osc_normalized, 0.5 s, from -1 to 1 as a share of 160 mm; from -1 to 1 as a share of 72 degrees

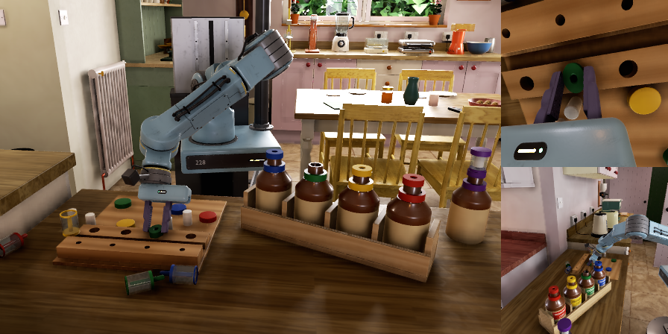R 647 -164 42, 55 -13 -83, -23 -97 0, 27. Base. Camera 1453 -63 464, -93 13 -35, 13 99 1

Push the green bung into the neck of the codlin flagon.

[0.002, 0.016, 0.102, 0.002, -0.001, 0.002, 0.54, 0.000, 0.000, 0.000]
